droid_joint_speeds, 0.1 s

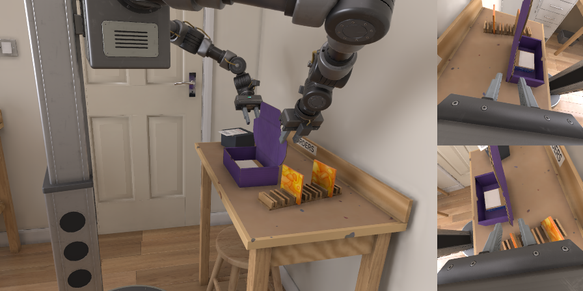R joints 82 41 -116 102 -26 3 -114, 512 -145 983, 10 61 -79, 99 -17 0, 35. L joints 71 34 -100 64 -44 41 -152, 568 181 959, -13 -76 -64, -99 17 0, 35. Torso joints 893. Base. Camera -64 -917 1260, 38 87 -31, 92 -39 4

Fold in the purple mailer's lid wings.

[-0.14, -0.15, 0.01, -0.16, 0.07, -0.04, -0.03, 0.74, -0.09, -0.10, 0.03, -0.02, 0.07, -0.09, 0.04, 0.74, 0.000, 0.000, 0.000, 0.00]
